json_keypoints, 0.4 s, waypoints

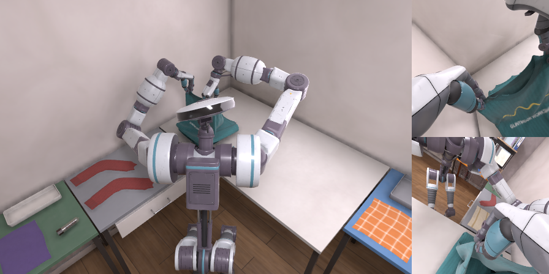R 595 13 310, 5 -5 -100, -73 68 -7, 0, tips 19 40 152, 30 54 152, 6 57 153. L 753 178 307, 5 -3 -100, -74 67 -6, 0, tips 21 -50 155, 30 -68 156, 5 -62 155. Base. Camera -788 -133 1292, 74 11 -66, 9 -99 -5
{"right": {"points": [589.0, 19.5, 429.4, 601.9, 6.4, 310.4, 587.2, 19.9, 309.0], "thumb": [18.6, 39.5, 151.8], "index": [29.8, 54.2, 151.8], "middle": [6.0, 57.2, 152.8]}, "left": {"points": [747.2, 181.7, 427.3, 745.9, 184.6, 306.9, 760.6, 171.1, 308.1], "thumb": [20.5, -49.6, 154.5], "index": [29.5, -67.5, 155.7], "middle": [4.8, -61.5, 155.3]}, "base": [0.0, 0.0, 0.000]}

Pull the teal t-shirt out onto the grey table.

{"right": {"points": [549.9, 55.2, 453.2, 570.9, 34.8, 336.4, 556.4, 48.2, 333.1], "thumb": [21.8, 47.1, 149.8], "index": [29.5, 52.5, 150.9], "middle": [6.1, 56.7, 151.7]}, "left": {"points": [708.2, 218.8, 450.8, 714.3, 213.5, 330.7, 729.0, 200.0, 333.7], "thumb": [22.5, -67.5, 148.5], "index": [29.0, -56.3, 151.7], "middle": [5.8, -56.0, 152.4]}}
